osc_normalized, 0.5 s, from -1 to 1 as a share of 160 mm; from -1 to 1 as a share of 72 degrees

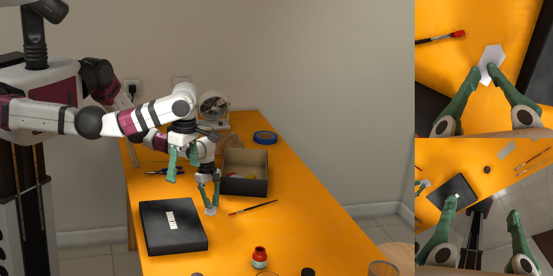R 534 48 1102, 0 0 -100, 0 -100 0, 100. L 412 414 778, 25 -9 -96, -36 -93 0, 14. Camera 1253 -1008 1761, -48 78 -40, 84 53 3

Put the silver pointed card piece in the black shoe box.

[0.000, 0.000, 0.000, 0.000, 0.000, 0.000, -1.00, -0.418, 0.177, 0.000, 0.008, 0.017, -0.165, 0.71]
